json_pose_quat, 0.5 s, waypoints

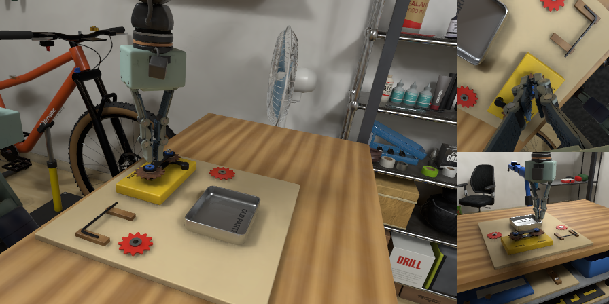R 535 71 117, 0 0 -100, -63 -78 0, 6. Base. Camera 825 -412 372, -26 88 -41, 94 33 10
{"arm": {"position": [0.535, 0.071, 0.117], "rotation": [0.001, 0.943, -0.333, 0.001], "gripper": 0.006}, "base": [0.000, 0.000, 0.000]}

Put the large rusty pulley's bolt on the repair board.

{"arm": {"position": [0.557, 0.045, 0.117], "rotation": [0.003, 0.677, -0.736, 0.003], "gripper": 0.000}}
